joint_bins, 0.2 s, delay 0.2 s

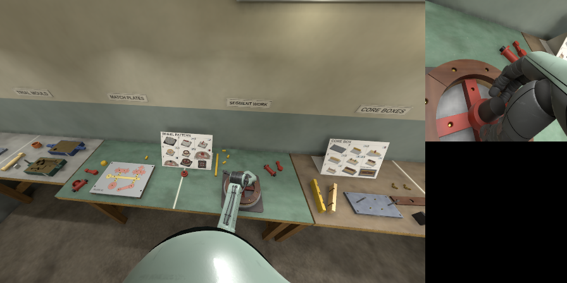R joints 27 5 98 -19 -72 32, 531 -284 98, -1 -1 -100, 53 -85 0, 48, tips 19 22 149, 31 89 150, 8 88 149, -13 50 76. Torso joints 823. Base. Head -9 45. Camera 111 -12 955, 70 -11 -71, -15 -99 0

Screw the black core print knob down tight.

128 129 135 129 120 125 145 127 122 127 128 133 128 128 133 128 128 128 128 128 128 128 128 128 128
